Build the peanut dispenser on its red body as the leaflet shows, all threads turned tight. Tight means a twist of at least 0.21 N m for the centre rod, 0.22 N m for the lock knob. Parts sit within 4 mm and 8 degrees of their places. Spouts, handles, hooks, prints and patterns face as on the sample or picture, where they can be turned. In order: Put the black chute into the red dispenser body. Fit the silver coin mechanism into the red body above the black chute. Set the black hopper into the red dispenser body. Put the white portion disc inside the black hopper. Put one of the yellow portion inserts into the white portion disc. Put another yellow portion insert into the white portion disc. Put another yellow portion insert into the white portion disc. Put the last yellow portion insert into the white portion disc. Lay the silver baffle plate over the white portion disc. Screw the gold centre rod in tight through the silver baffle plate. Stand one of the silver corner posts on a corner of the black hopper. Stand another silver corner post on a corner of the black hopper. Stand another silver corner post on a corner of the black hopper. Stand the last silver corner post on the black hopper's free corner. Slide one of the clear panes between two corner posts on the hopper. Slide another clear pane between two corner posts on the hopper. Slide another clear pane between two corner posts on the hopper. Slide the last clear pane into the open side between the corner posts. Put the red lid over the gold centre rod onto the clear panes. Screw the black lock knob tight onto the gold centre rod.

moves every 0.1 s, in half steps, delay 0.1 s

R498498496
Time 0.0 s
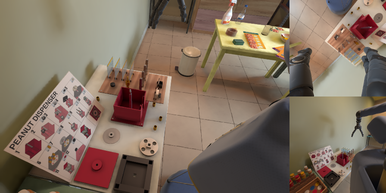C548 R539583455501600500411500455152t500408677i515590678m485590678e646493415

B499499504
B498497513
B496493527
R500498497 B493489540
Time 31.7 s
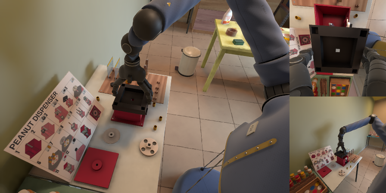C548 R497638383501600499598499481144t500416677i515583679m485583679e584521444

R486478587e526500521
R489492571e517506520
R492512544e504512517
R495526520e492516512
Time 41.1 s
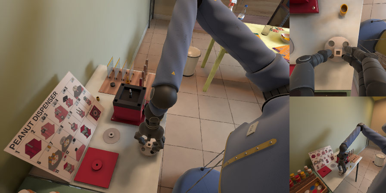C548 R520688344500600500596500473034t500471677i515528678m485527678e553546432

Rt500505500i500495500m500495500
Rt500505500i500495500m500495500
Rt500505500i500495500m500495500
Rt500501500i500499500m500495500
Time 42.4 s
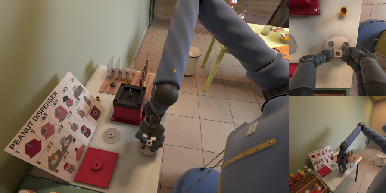C548 R519682346500600500597500474019t500479676i515520678m485520678e557540433

R480410546500498500500e563452535
R477406552e567452534
R476406554501496499500e564456531
R473408556e564460528
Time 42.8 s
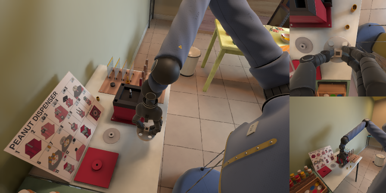C548 R514662357500600499597500476019t500479676i515520678m485520678e571530440

R470416562500498500500e561464525
R469420569501498501500
R467426575501498501500
R463432580501496501500
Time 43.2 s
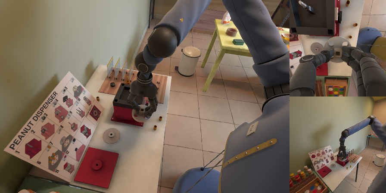C548 R508645372499600499597500477019t500479676i515520678m485520678e584523446

R460442585
R459452587501498499500e529488510
R457470588503498500500e519494509
R460484585501498501500e510502512
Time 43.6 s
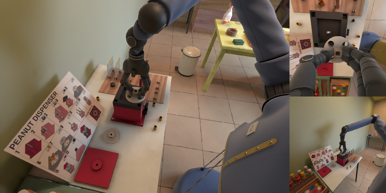C548 R500636389500600499598500479019t500479676i515520678m485520678e590521448

R472504566501498501500e502510513
R482518540
R491530516
R497534503
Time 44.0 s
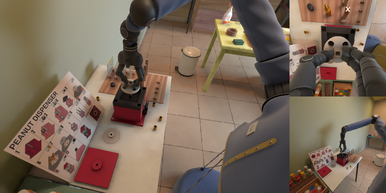C548 R494638402500600499598500480019t500479676i515520678m485520678e591522451

R500532497
R501526496
R501514496
hold
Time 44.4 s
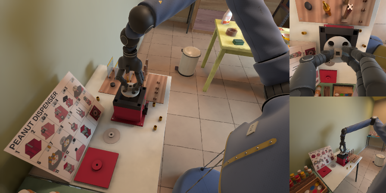C548 R494645402499600499598500480019t500479676i515520678m485520678e589526453

hold
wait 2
R501500499
R501502499
R500506497500500497500
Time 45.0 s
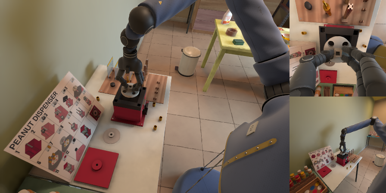C548 R494645402499600499598501480019t500479676i515520678m485520678e589526453

R500508497
R500508497
R501508499499500499500
R501508499500502497500
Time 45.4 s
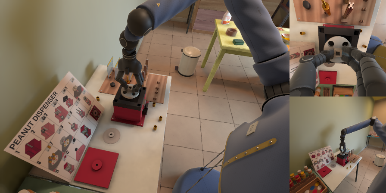C548 R494647402500600499598499480019t500479676i515520678m485520678e587527453

R500508497500502497500
R498508496
R500508497
R503508497
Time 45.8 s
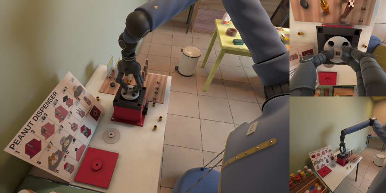C548 R493650402502600498598497479019t500479676i515520678m485520678e586529453

R503508497
R501508496e494504500
R500508497
R501508499
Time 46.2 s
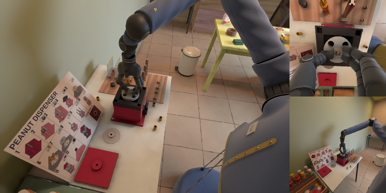C548 R494652402502600498598498480019t500479676i515520678m485520678e585530453

R501508499
R501508499
R500508497
R500508497
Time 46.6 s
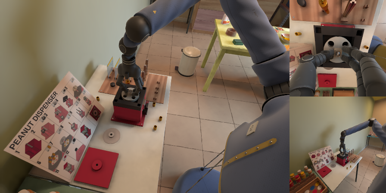C548 R494654402502600498598498479019t500479676i515520678m485520678e584531454

R501508496t500507498i500494498m500493498
R501508496
R501506499
R501504499
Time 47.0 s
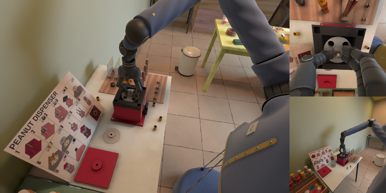C548 R494657402502600499598498479019t500479676i515520678m485520678e583532454

hold
hold
R500498497500502500500t500506498i500495499m500495498
Rt500502499i500498499m500498499
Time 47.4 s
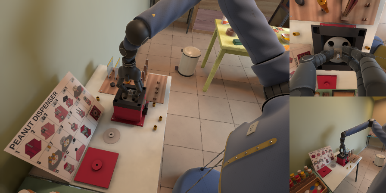C548 R494658402502600498598498479019t500479676i515520678m485520678e583533455

R500496497500502500500t500499500i500501500m500501500
R500492497t500498500i500502500m500502500
R501478499t500497500i500503500m500503500
R504460496t500497500i500503500m500503500
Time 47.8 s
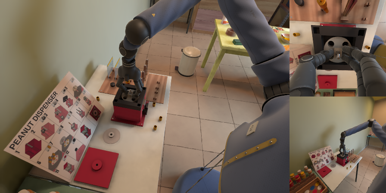C548 R494656402502600498598498478023t500477676i515523678m485522678e584532455

R509436490500504500500t500497500i500502500m500503500e521468486
R520422481501510499500
R542428463503520500500i500501500
R561450445501528501500t500499500
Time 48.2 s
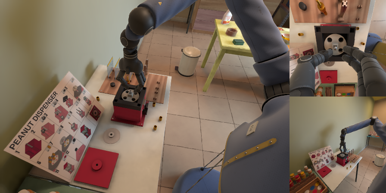C548 R497643400502600499596498473028t500474676i515524678m485525678e588526452

R575476436500530500500e527490511
R578498433500530497500e517498511
R575524433501534499500e502512513
R567550439500534500500e487528518
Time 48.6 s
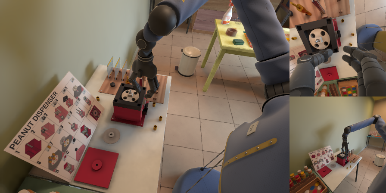C548 R512640386501600500588499452029t500473676i515525678m485525678e594522454

R553572451499534499500e473540518
R542586463499532499500e461548516
R533594470500530500500e454554515
R530596473500528500500e451556512
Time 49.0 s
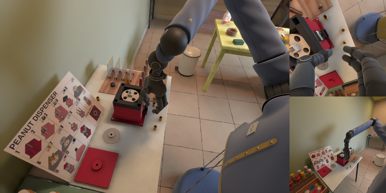C548 R523656377500600500573500432029t500473676i515525678m485525678e589529456

R529594475500528500500e451558509
R523584478500526500500e455556508
R518570484500518500500e464550507
R511556491499510501500e473540505
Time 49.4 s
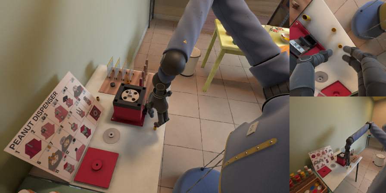C548 R528676373501600500558500419029t500473676i515525678m485525678e578540457

R504538496e483530506
R503526497
R501514499
hold
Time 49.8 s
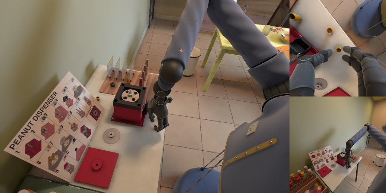C548 R529684372500600500556500417029t500473676i515525678m485525678e573547458

R500498497
hold
R500500497t500504500i500496500m500496500
R500510497t500505500i500495500m500495500
R501522499m500495500
R501526499t500505500i500495500m500495500
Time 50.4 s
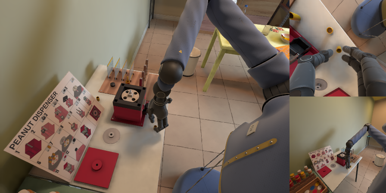C548 R529685372500600500556500417024t500476676i515523678m485523678e573548458

R500522497t500504500i500495500m500495500
Rt500504500i500495500m500495500
Rt500504500i500495500m500495500
R501498499t500504500i500495500m500495500
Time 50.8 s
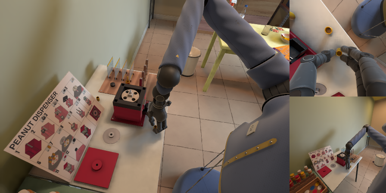C548 R529690372500600500556500417014t500481676i515517678m485517678e570551458

Rt500504500i500495500m500495500
Rt500501500i500499500m500499500
Rt500503499i500498499m500498499
Rt500506497i500496498m500496498
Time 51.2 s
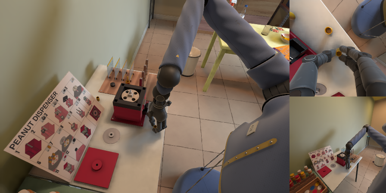C548 R529690372500600500556500417008t500483677i515514679m485514679e571551458

Rt500508496i500494497m500494497
R500494497t500507497
R500480497t500507498i500494498m500494498
R499460499501502499500t500507498e517476499
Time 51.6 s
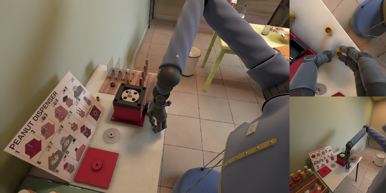C548 R529689372500600500556500417006t500485676i515514678m485513678e571550458

R490434505500510500500e533460500
R479414511500520500500e546452506
R475398515500526500500e551452509
R472394515500526500500e550454508
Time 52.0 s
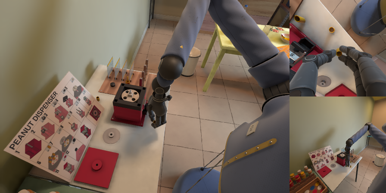C548 R526677374500600500550500413006t500485676i515514678m485513678e577543458

R468394517497528500500e548456503
R464398519499528499500e543460501
R453404528499530499500e534468496
R441418535500532500500e521478495
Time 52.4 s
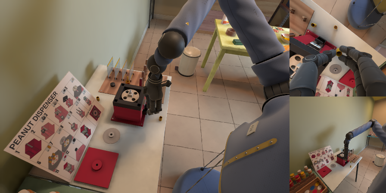C548 R520655378499600498531499405006t500485676i515514678m485513678e588533458

R426442543500532500500e503490494
R413464551500532500500e485502492
R409484555500530500500e474512493
R409500555499528501500e466520493
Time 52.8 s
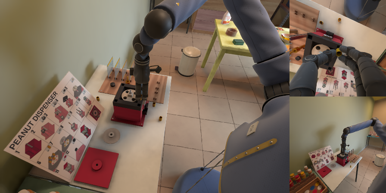C548 R504642387500600497507497400006t500485676i515514678m485513678e589530457

R426520543500526500500e464528497
R446534532500524500500e466534502
R471540517501516501500e475534507
R492540503e485528511
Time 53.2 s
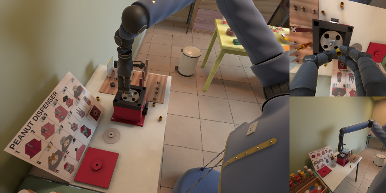C548 R488645398500600495487496401006t500485676i515514678m485513678e582535455

R501536496501502501500e489524509
R503526497e492518509
R500514497
R500504497
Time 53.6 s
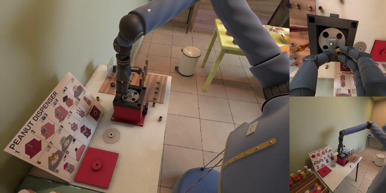C548 R487653398500600496484496401006t500485676i515514678m485513678e579539457

hold
hold
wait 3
R503500497
R503502497503500500500
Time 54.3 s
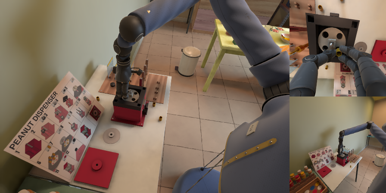C548 R487654398499600496484496401006t500485676i515514678m485513678e579539457

R501506496
R501506496
R503508497
R501508499
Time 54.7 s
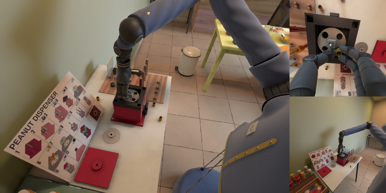C548 R487655398499600497484497401006t500485676i515514678m485513678e578540457

R500508497
R500506497
R500504497
hold
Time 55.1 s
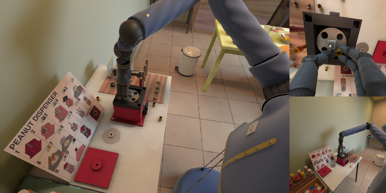C548 R487657398500600497484497401006t500485676i515514678m485513678e578541457

hold
Rt500503499i500496499m500498499
Rt500501500i500499500m500499500
Rt500498500i500502500m500502500
Rt500497500i500503500m500503500
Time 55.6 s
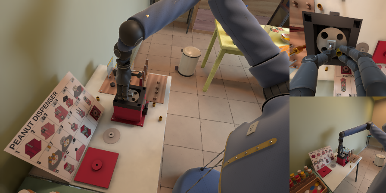C548 R487658398499600497484497401006t500485676i515514678m485513678e577541457

Rt500496500i500504500m500504500
hold
Rt500496501
Rt500497500i500502500m500502500
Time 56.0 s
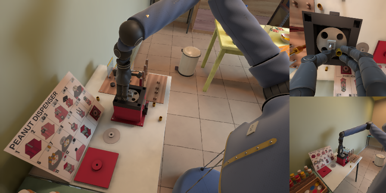C548 R487658398499600497484497401013t500482676i515517678m485516678e577541457

Rt500497500i500502500m500502500
Ri500502500m500502500
Ri500503500m500502500
Rm500503500
hold
R501490496
R501474496m500502501
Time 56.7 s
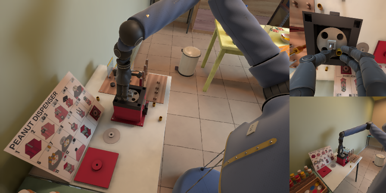C548 R487658398499600497484497401017t500479676i515519678m485518677e577541457

R507450498500496500500t500501501
R516428504500488500500i500499500e528460490
R539432511503482500500t500501500m500499500
R569456522503478500500
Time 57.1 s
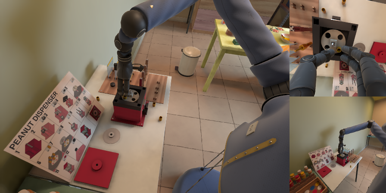C548 R489646399499600497490497401018t500479677i515520678m485520678e581536456

R591482531501476499500
R597494537500476500500e580494549
R596504534501476499500
R595516530501476499500
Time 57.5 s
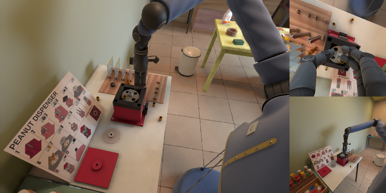C548 R508643406499600498507498400017t500480676i515519678m485519678e597531464

R585538526501474499500
R566562522501474499500e537532539
R547582516501474499500e511540532
R530592508501476499500e490546526
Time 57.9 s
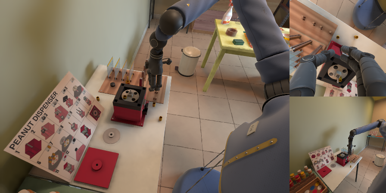C548 R524653412499600499526499404017t500480676i515519678m485519678e610535473

R521596503501478499500e478548524
R517592502503480500500e477548519
R513578501501484501500e480544517
R508562500500490500500
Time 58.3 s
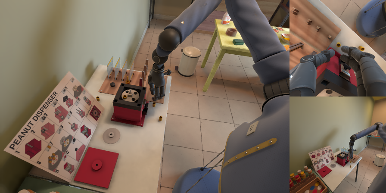C548 R529674414500600500541500409017t500480676i515519678m485519678e607544478

R504544498500494500500
R501532499
R501518499
hold
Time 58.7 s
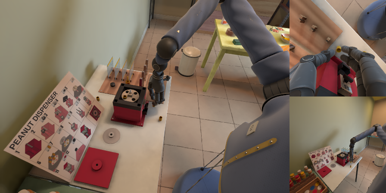C548 R529684414500600500545500411017t500480676i515519678m485519678e603551480

R500498497
hold
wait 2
R501510499
R501522499
